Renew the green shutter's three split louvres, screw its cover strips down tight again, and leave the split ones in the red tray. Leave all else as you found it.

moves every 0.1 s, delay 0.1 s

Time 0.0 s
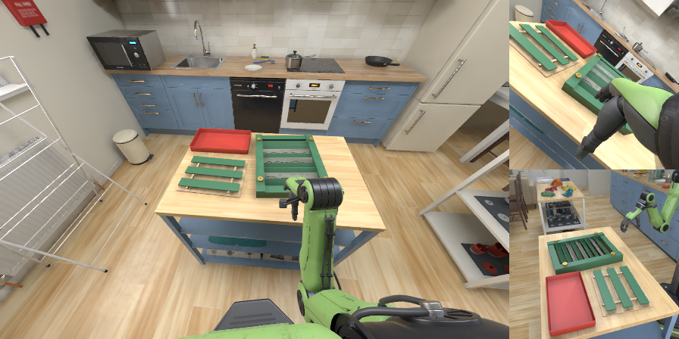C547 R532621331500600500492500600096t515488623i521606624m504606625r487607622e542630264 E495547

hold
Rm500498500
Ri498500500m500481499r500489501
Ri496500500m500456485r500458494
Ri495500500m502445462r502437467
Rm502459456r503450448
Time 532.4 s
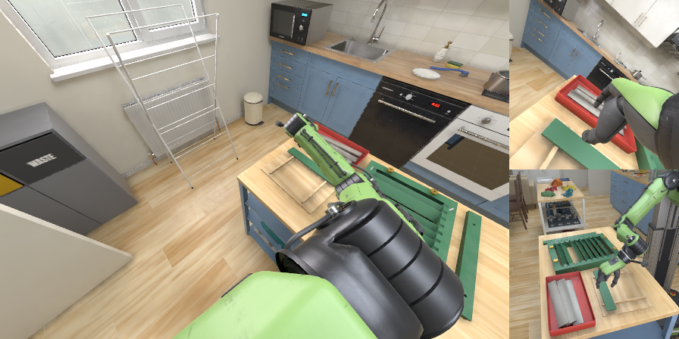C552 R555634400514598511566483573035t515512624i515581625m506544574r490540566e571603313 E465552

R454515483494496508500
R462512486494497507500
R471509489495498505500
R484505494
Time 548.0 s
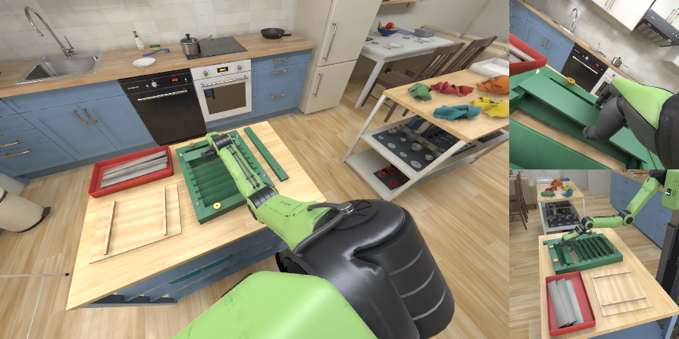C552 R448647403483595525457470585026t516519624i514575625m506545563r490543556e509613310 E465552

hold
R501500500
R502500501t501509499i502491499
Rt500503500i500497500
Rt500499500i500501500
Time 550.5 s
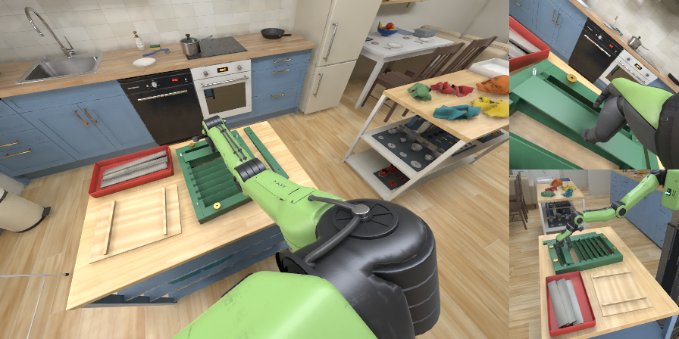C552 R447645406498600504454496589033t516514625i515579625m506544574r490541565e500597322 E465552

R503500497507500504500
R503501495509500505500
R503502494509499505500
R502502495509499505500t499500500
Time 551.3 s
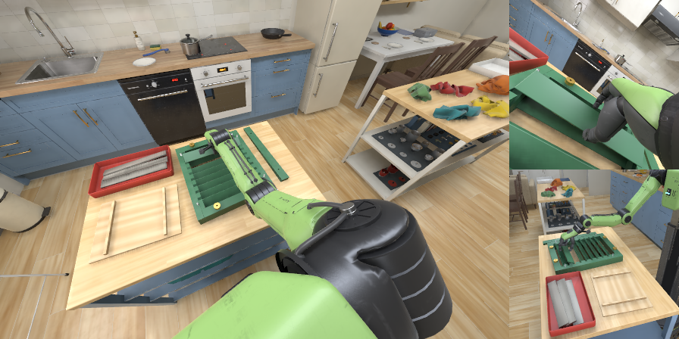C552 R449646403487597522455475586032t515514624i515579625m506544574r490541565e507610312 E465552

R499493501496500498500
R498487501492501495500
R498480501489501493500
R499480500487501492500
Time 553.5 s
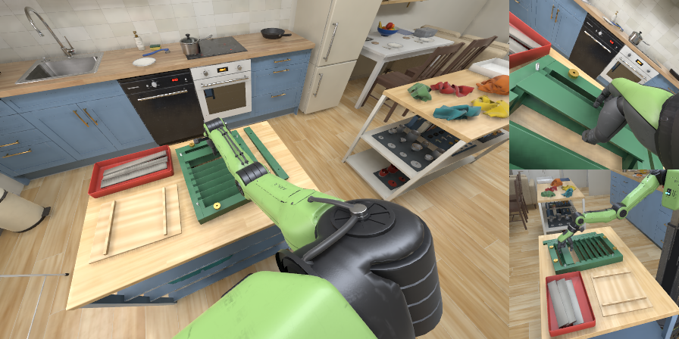C552 R448647404499600499456500590035t515513624i515581625m506544574r490541565e500598321 E465552

Rt500505500i500495500
Rt500504500i500495500
Rt500504500i500495500
Rt500501500i500498500
Rt500506499i500494499m500500499r500500499
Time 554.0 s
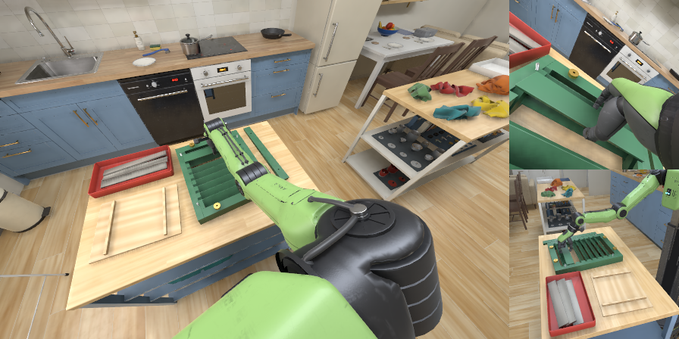C552 R448647404499600499456500590027t515518625i515575625m506544573r490541565e500598321 E465552

Rt501510498i501490498m500500497r500500497
Rt501511498i502489498
Rt501513498i502488498m500500497r500500497
Ri501488498m500500497r500500497
Rm500500497
Rm500500497r500500497
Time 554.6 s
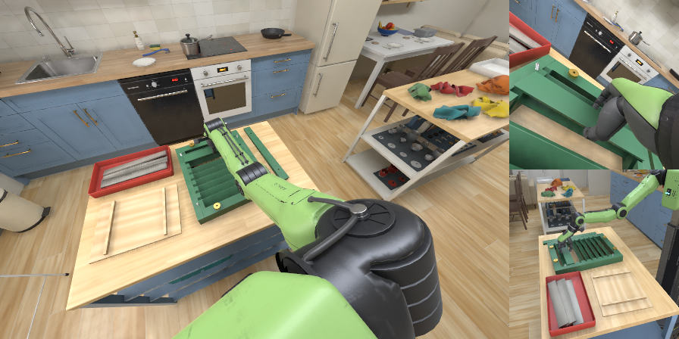C552 R448648404499600499456500590026t515518624i515574625m506544569r490541561e500598321 E465552

hold
Rm500500497r500501497
hold
R499500500m500500497
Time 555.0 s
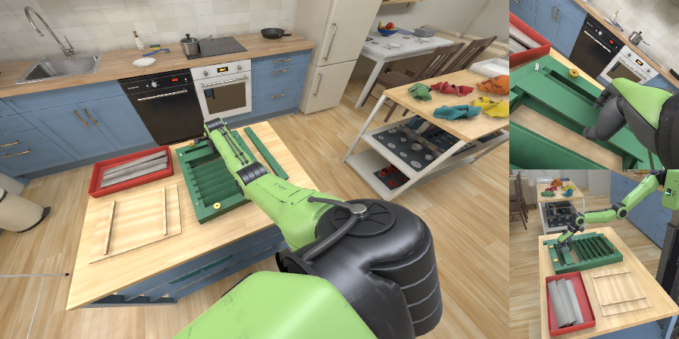C552 R448648404499600499456500590026t515518624i515574625m506544566r490541558e500598321 E465552

Rm500501498r500501499
hold
hold
R500499500500499499500
R500499500501498499500
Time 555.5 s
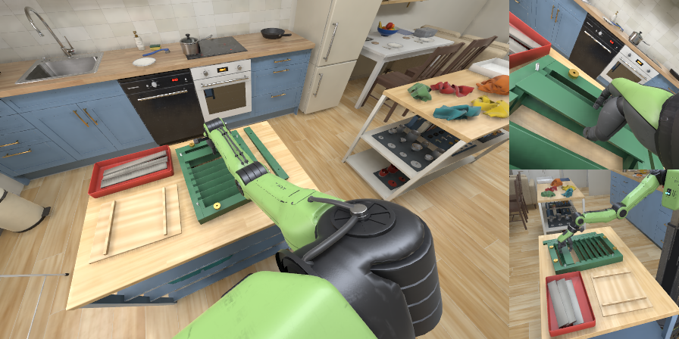C552 R448648404499600499456500590026t515518624i515574625m506545563r490542556e500597321 E465552

R500500500501498499500
hold
hold
R501499501
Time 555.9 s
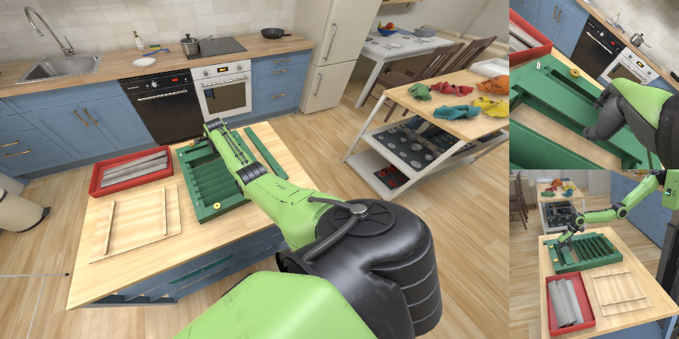C552 R448648404501600500454500589026t515518624i515574625m506545563r490542556e500597321 E465552

R501499501501500500500
R502499500507500504500
R502499497513500508500
R503498495516500510500
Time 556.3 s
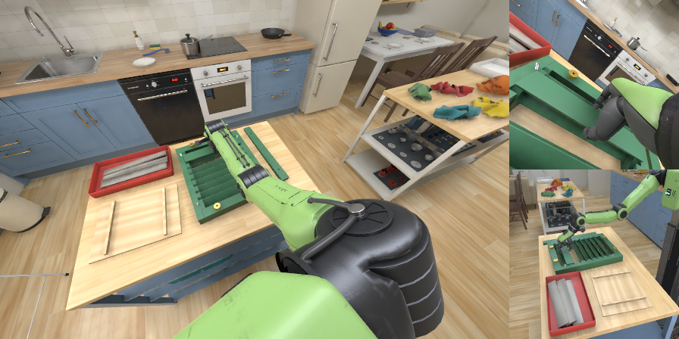C552 R449647404495599510454489588026t515518624i515574625m506545563r490542556e504604317 E465552

R502498494516499510500
R500499495512499508500
R498500497506500505500
hold
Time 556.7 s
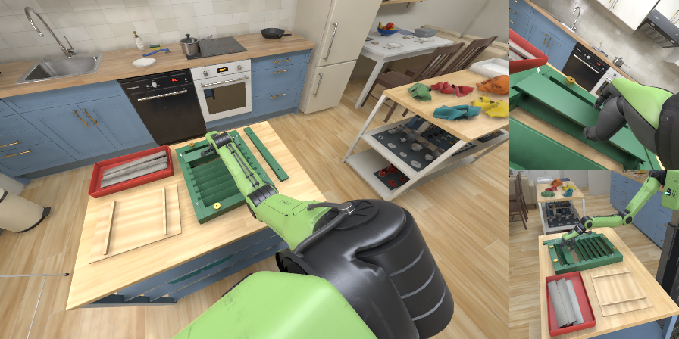C552 R449646403484595526456470585026t515518624i515574625m506545563r490542556e509612310 E465552

R498500499
hold
R499500499
R500500500
R501499501t500509499i501491499
Rt500503500i500497500
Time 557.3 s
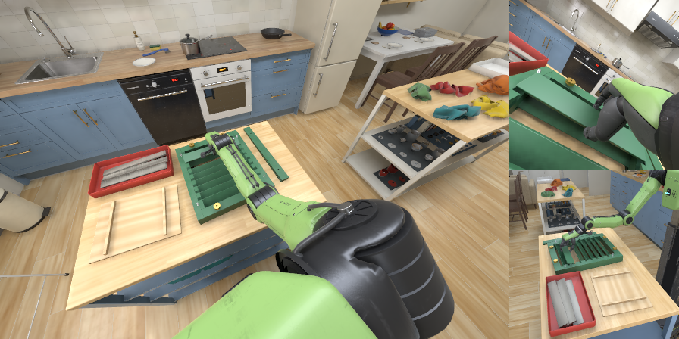C552 R448646403484595526456470585026t515518624i515574625m506545563r490542556e509612310 E465552

Rt500499500i500501500
Rt500498500i500502500
Rt500497500i500503500
Rt500497500i500503500
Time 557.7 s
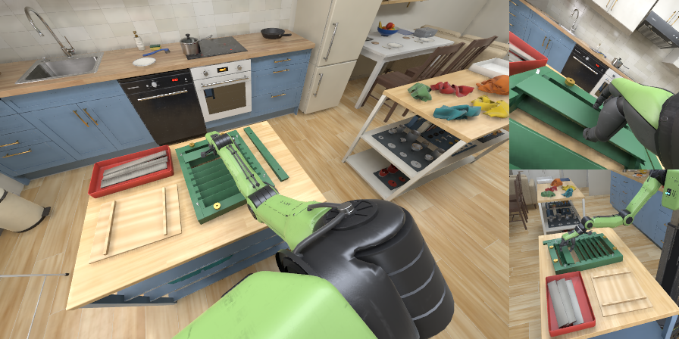C552 R449646403484595526456470585030t515516625i515577626m506545563r490542556e509612310 E465552

Rm500499504r500499504
Rm500500506r500498506
R500500500500500499500m500500506r500498506
R499500501495500496500m500500506r500499505
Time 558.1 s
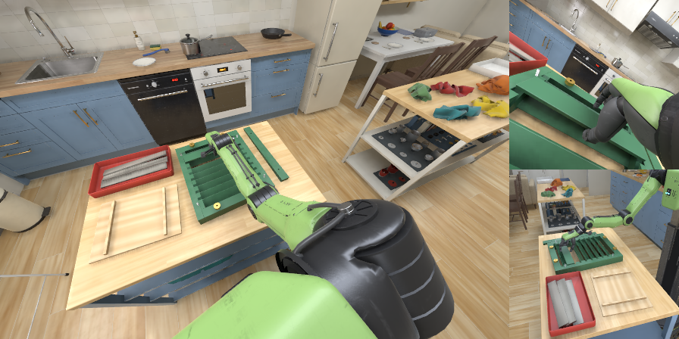C552 R449646403484595526456470585033t515514625i515579625m506544569r490540562e509612310 E465552

R497499503489500493500m500499505r500500504
R496496503486500491500
R497495502486500491500
R497494503488500493500m500500501
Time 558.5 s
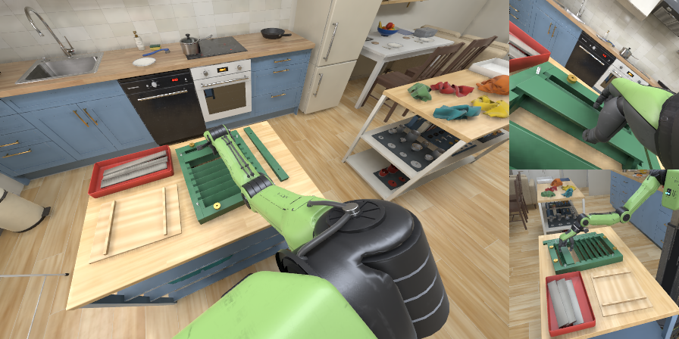C552 R448645403495600509454490588033t515514625i515579625m506543574r490540566e503603317 E465552

R497494505491500495500
R496496507495500497500
R496499508
R497503505
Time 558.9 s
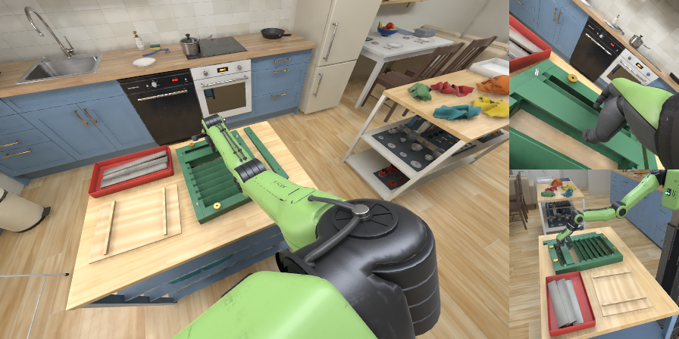C552 R446644406501600500454500589033t515514625i515579625m506543574r490540566e498594323 E465552

R500505502
R502504500502500501500
R502501499503500502500
R502500498504500502500t500501500
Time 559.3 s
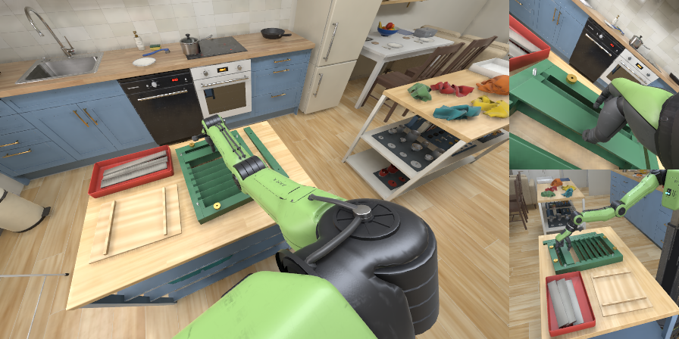C552 R447645406499600502454497589033t515514625i515579625m506543574r490540566e499595323 E465552

R503501497505500503500
R503501496507500504500
R503501495509500505500
R503501495509500506500
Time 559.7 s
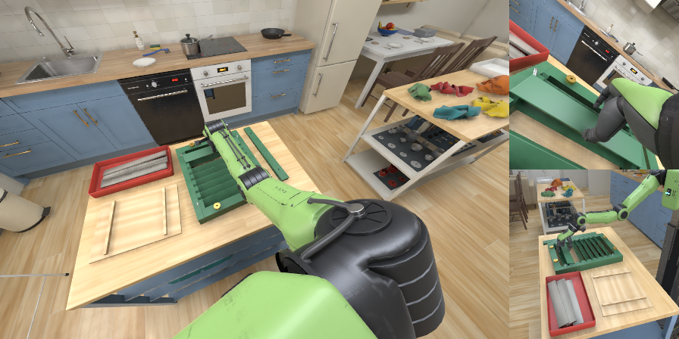C552 R447645405494599512454487588032t515515624i515579625m506543574r490540566e503603318 E465552

R502502496509499505500
R502502496507499504500
R502502496505500503500
hold
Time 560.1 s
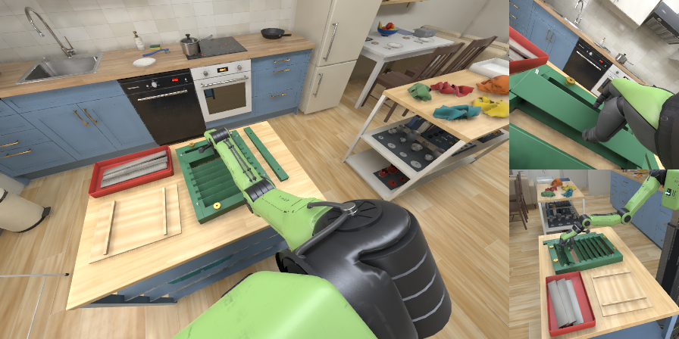C552 R448645404488597522455475586032t515514625i515579625m506543574r490540566e507610312 E465552

R500500499
R499493501496500498500
R498487501492500495500
R498480501488501493500
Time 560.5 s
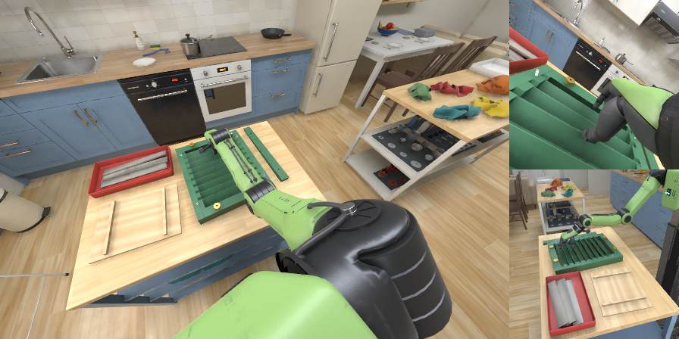C552 R448643404490598517455480587032t515514625i515579625m506543574r490540566e506608314 E465552

R499480499487501492500
R500485500491500495500
hold
R501500499
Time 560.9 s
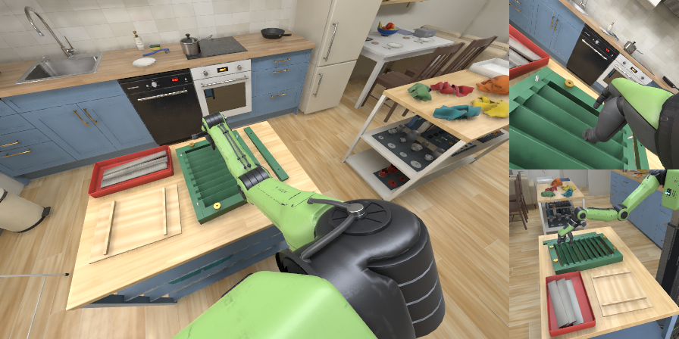C552 R448638403498600505454495589032t515514625i515579625m506543574r490540566e502601319 E465552

R500500500500500500500
R500499500
R500497500
R500494500
hold
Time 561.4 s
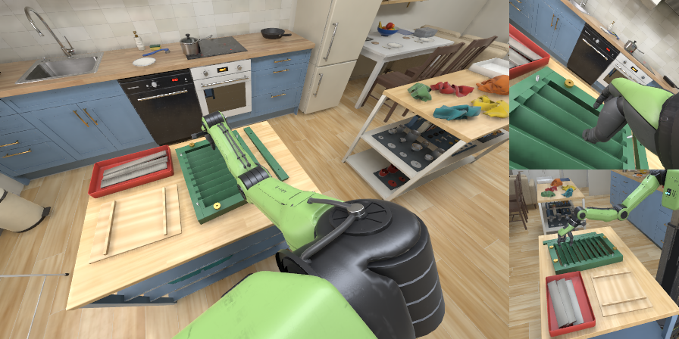C552 R449637403498600505454495589032t515514625i515579625m506543574r490540566e502600319 E465552

hold
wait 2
Rt500497500i500504500
Rt500489501i500513501
Rt500480500i500521500
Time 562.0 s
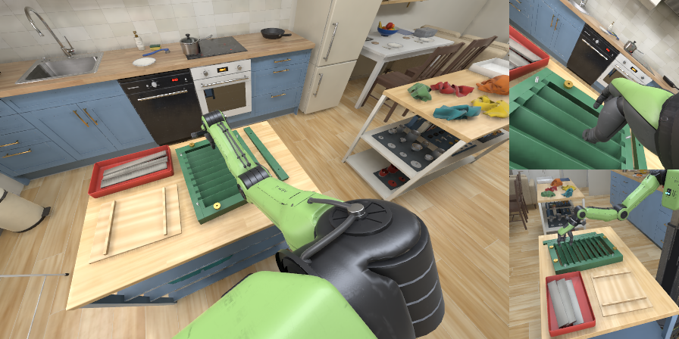C552 R448636403498600505454495589035t515513625i515582626m506543574r490540566e502600320 E465552

Rt500478498i500521498
Rt500484497i501512497
Rt500492498
hold
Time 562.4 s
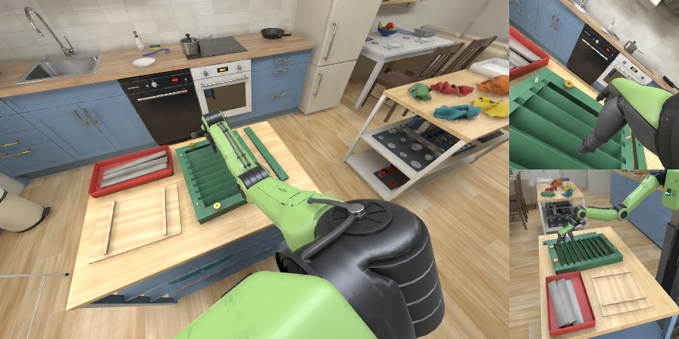C552 R448636403498600505454495589069t515490623i515604624m506543574r490540566e502600320 E465552

Ri500501500
hold
B500500502
B500500512
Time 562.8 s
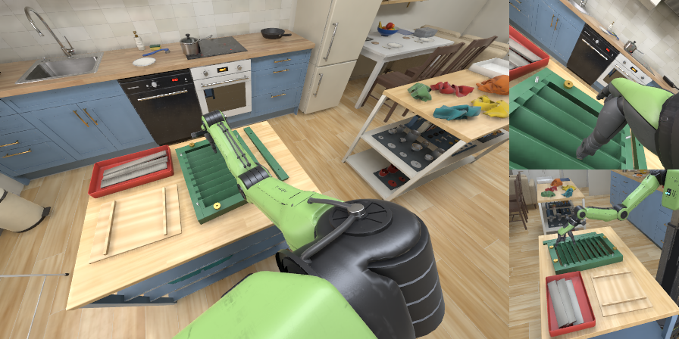C552 R448636403498600505454495589072t515488623i515606624m506543574r490540566e502600320 E465552

B500500529
R498500499 B500500546
R497500499 B500500559
B500500567
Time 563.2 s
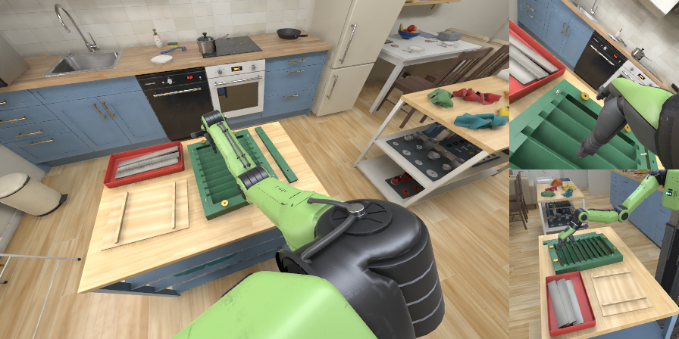C552 R448636403498600505454495589072t515488623i515606624m506543574r490540566e501600319 E465552

R499499500 B500500569
B500500566
B500500557
B500500544
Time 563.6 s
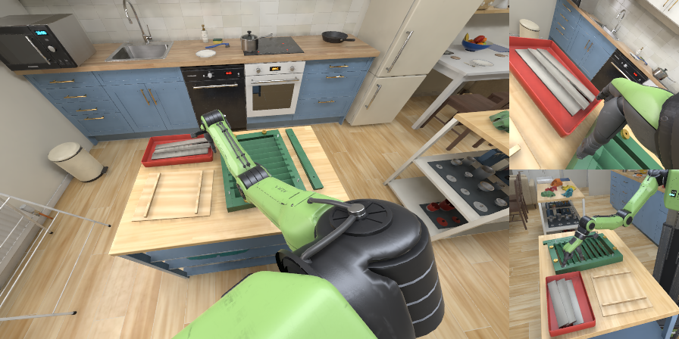C552 R448636403498600505454495589072t515488623i515606624m506543574r490540566e502600320 E465552

R501500500 B500500528
R502500500
R503500500
hold
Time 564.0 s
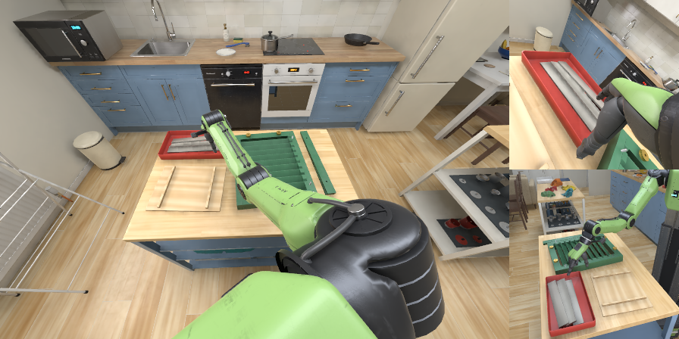C552 R449636403498600505454495589072t515488623i515606624m506543574r490540566e502600320 E465552

hold
hold
hold
R500500500
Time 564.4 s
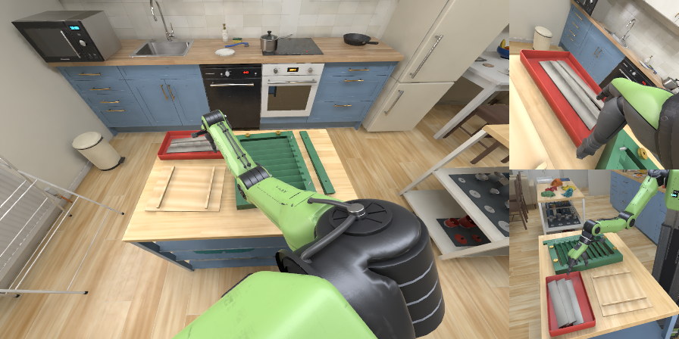C552 R449636403498600505454495589072t515488623i515606624m506543574r490540566e502600319 E465552

R504500500500501500500t500511502i500495502
R513500500499505501500t501516501i500489502
R524501500497509501500t500516497i500489501
R536501500496514502500t500512491i500488496
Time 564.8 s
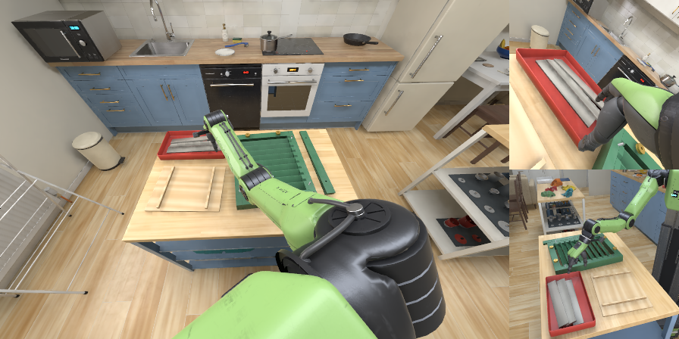C552 R454636403498600503460496592051t515503624i515595626m506543574r490540566e505602319 E465552

R544501500496517502500t501512483i500490491
R548502499496518502500i501487483
R547501499497518501500t499502499i500496499m500500499
R547501499497518501500t499500500i499501499m500501500
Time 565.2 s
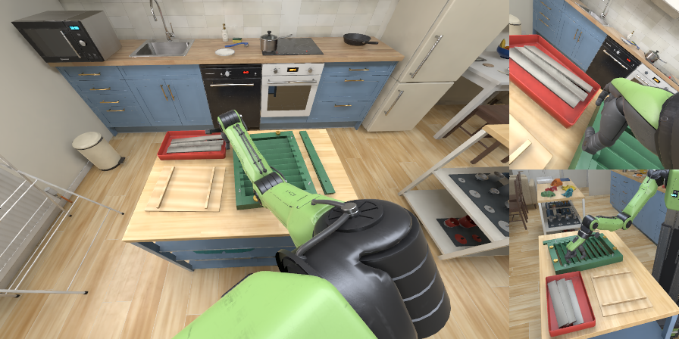C552 R472637402495600499485500599033t516515609i516580613m506543574r490540566e516608318 E465552

R548501498497519501500t499500499i499499497m500501500
R548501498498519500500t500504497i500495495m500500499
R547500498498519500500t500506498i501493497m500500497r500500497
R546500498498519500500t500501498i501499495m500499500r500500501
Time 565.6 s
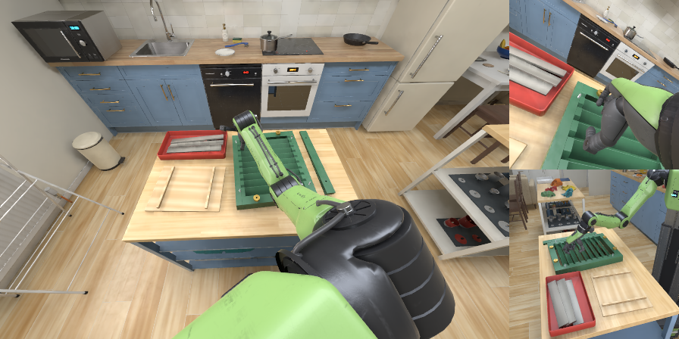C552 R492637402493600498512503599029t516517609i515578612m506544573r490540565e529610318 E465552

R545501498498519499500t500500499i500501499r500500501
R545501499498518499500t500498499i500502497
R545501499498519498500
R544501499499519498500
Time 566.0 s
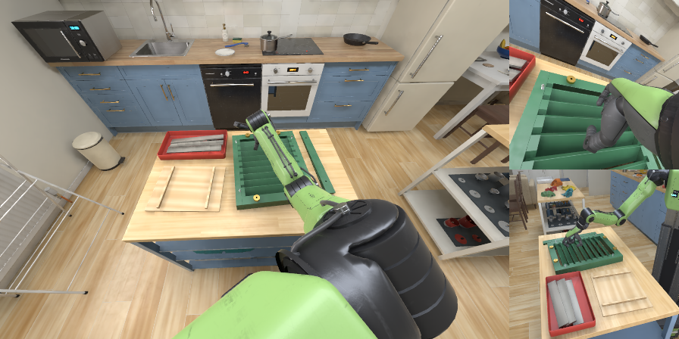C552 R510637401493600497539505592029t516517607i516578608m506543574r490540566e540610318 E465552

R543501498499519498500t500499500
R542500498499518498500
R543500498499519497500
R542501498499519497500
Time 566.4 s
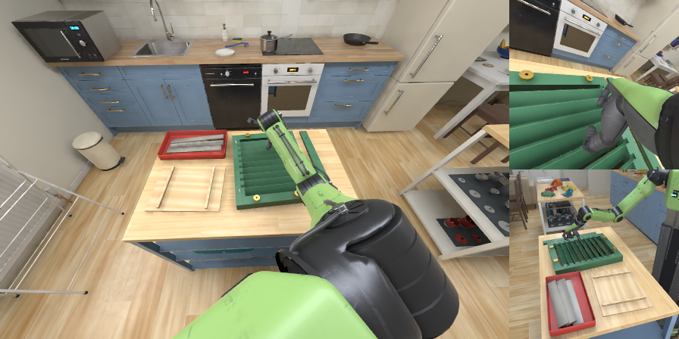C552 R528638401495600497562505578030t516516607i516578608m506543574r490540566e549608319 E465552

R542501499499518497500
R541500499499518497500
R541500498500519497500
R541500498500519497500
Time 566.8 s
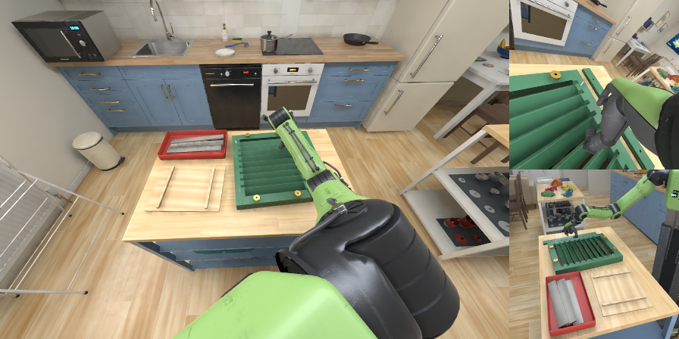C552 R545638400498600498581503559030t516516607i516578608m506543574r490540566e556604320 E465552

R542501498500519496500
R542500498501518496500
R541501498501518496500
R541501497502519497500
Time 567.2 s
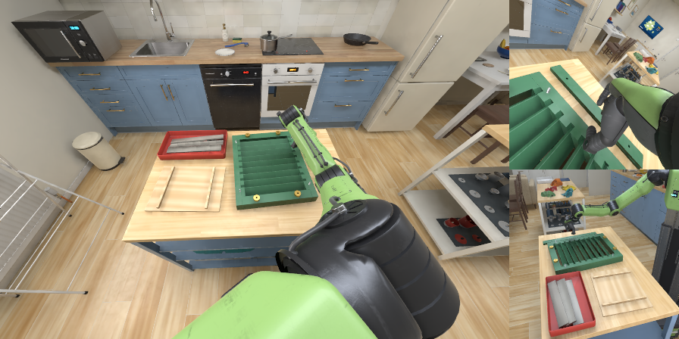C552 R562639400502600498594498535030t516516607i516578608m506543574r490540566e561600322 E465552

R539500497502518497500
R535500497502516497500
R528499497502512497500
R515499498501506498500
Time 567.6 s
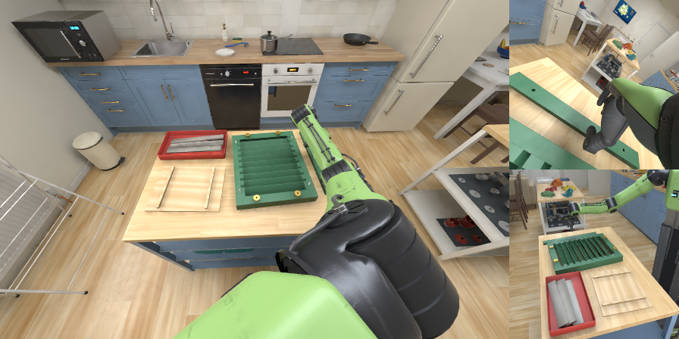C552 R576639399506600500599494512030t516516607i516578608m506543574r490540566e565596323 E465552

hold
hold
R500512499500500500500
R501524499500499501500
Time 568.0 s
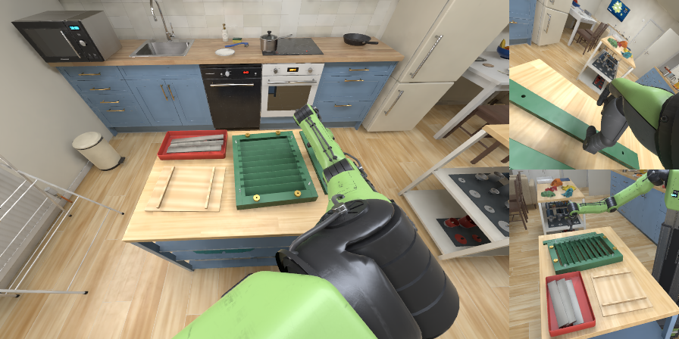C552 R578640399506600500599494511030t516516607i516578608m506543574r490540566e565596323 E465552

R501530498
R501529498500499501500
R500531498500499502500
R500532499500500503500
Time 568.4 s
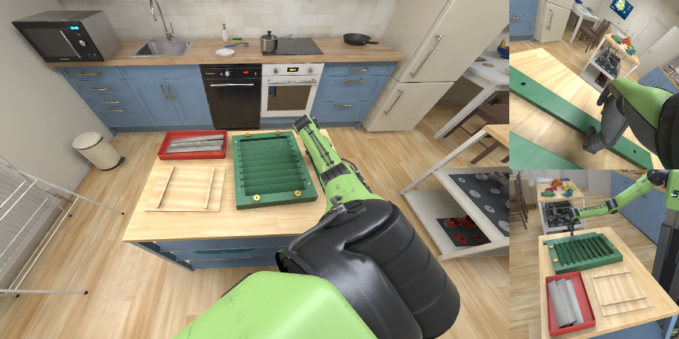C552 R578653398504600500599496513030t516516607i516578608m506543574r490540566e563600321 E465552

R500524500500500503500
R500515501500500502500
R500507500
R500504500
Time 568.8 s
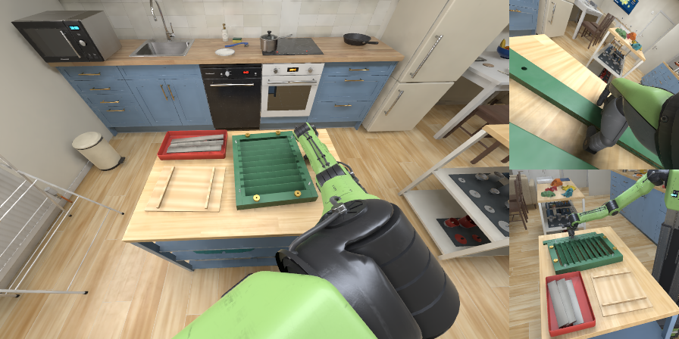C552 R578661398501600500599499512030t516516607i516578608m506543574r490540566e560600321 E465552

hold
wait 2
Rt501504499i501495500
hold
Rt501506499i501495500
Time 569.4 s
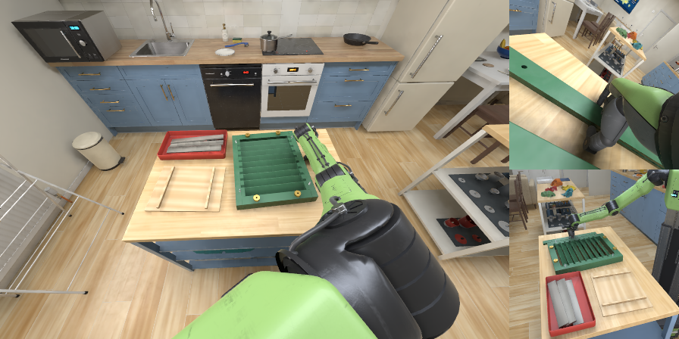C552 R578661398501600500599499512027t516518607i516575608m506543574r490540566e560601321 E465552

hold
Rt500501500i500501500
Ri500498499
Rt500502499i501495498m500500498r500500497
Rt500504499i501493498m500500497
Rm500500497r500500497
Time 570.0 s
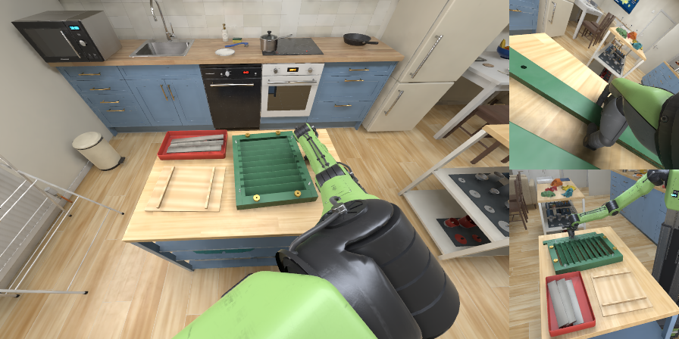C552 R578661398501600500599499512022t517521606i517572607m506543573r490541564e560601321 E465552

Rt500506499i500493499m500500497r500500497
Rm500500497r500500497
Ri501493498m500500497r500500497
Rm500500497r500500497
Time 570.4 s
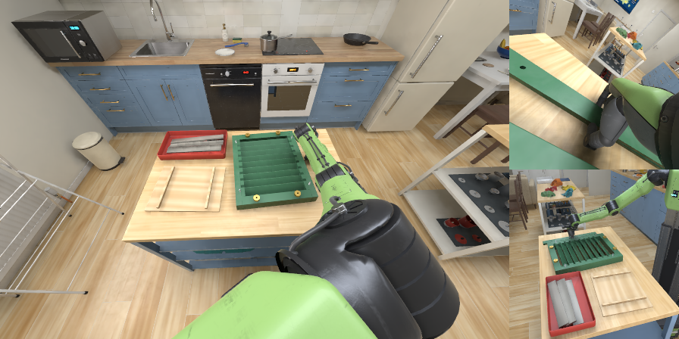C552 R578661398501600500599499512022t516521607i517571608m506543569r490541561e560601321 E465552

R500499499
R499496499t501506498m500500497r500501497
R499492500500500499500
R500487500
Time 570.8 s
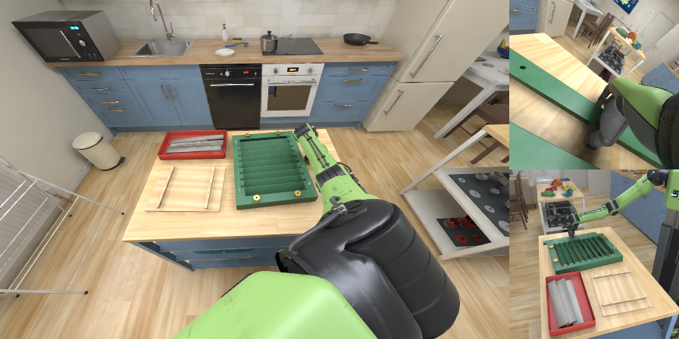C552 R578660398501600500599499512022t517521607i517571608m506543565r490541557e561601321 E465552

R500481500500500498500m500501498r499501499
R500475500501500497500
R499471500501500497500
R499471500500500497500
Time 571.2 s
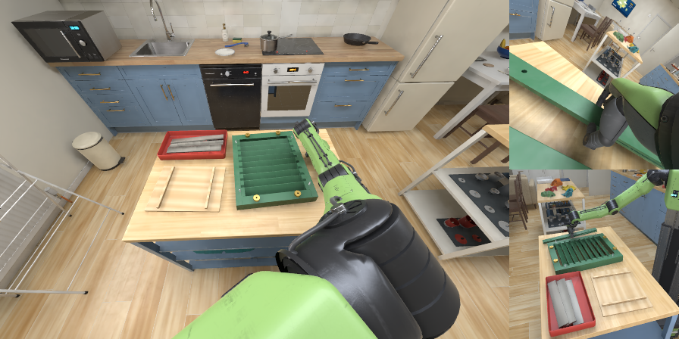C552 R578652398504600501599496512022t517521607i517571608m506544563r489542556e564599321 E465552

R500477500
R500488500
hold
hold
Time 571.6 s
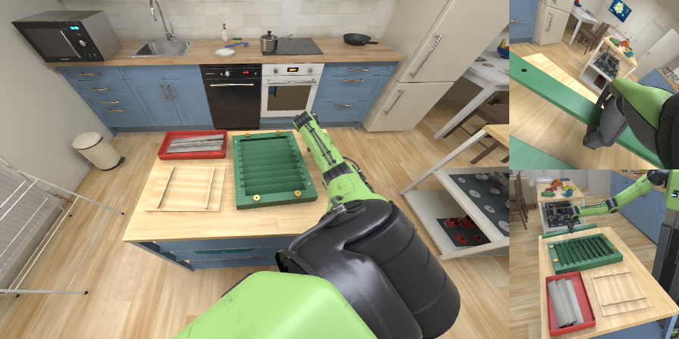C552 R578645398507600500599493512022t517521607i517571608m506544563r489542556e565598321 E465552

hold
R499496499e500497500
R499489499e500490500
R500482499e500483500
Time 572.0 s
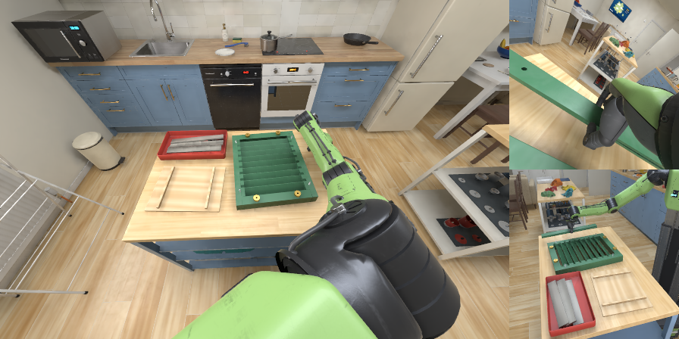C552 R578645398507600500599493512022t517521607i517571608m506544563r489542556e565597321 E465552

R500476499e501478500
R500472499e501476500
R500471500e501475501
R500472500e501476501
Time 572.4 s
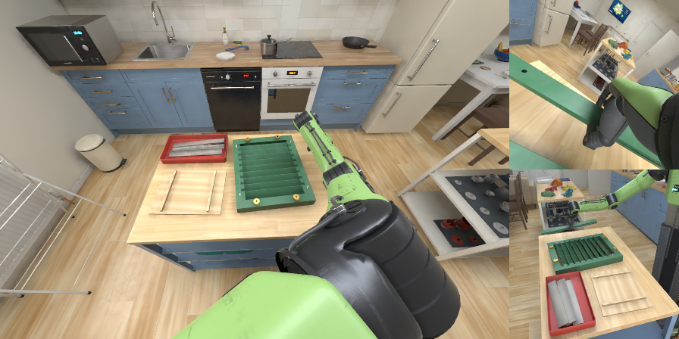C552 R578644398507600500599493512022t517521607i517571608m506544563r489542556e565596321 E465552

R500474500e501476500
R500476499e500477500
R500477499e500477500
R500476499e500477500
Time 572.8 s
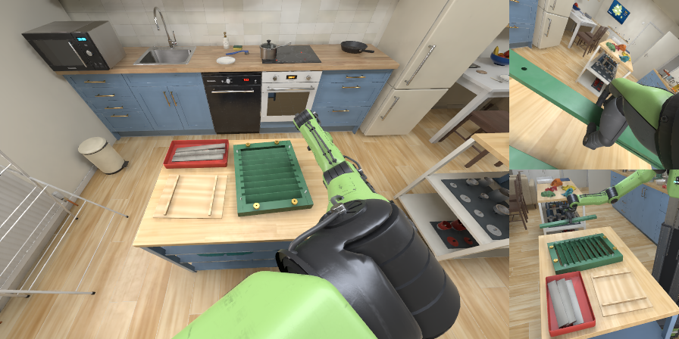C552 R578643398507600500599493512022t517521607i517571608m506544563r489542556e565596321 E465552

R499476499e500477500
R499475500e500477500
R500478500e500478500
R500483500e500480499
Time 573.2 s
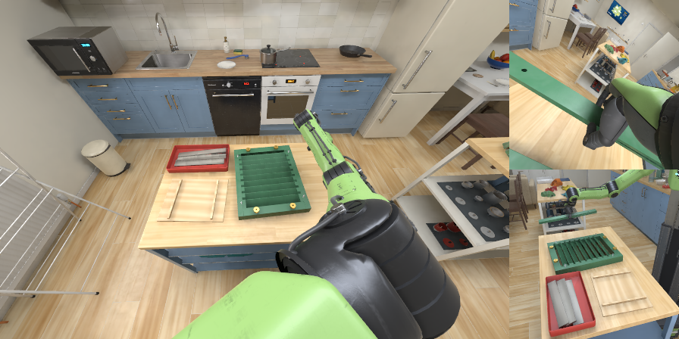C552 R578643398507600500599493512022t517521607i517571608m506544563r489542556e565596322 E465552

R500491499e500489499
hold
hold
hold
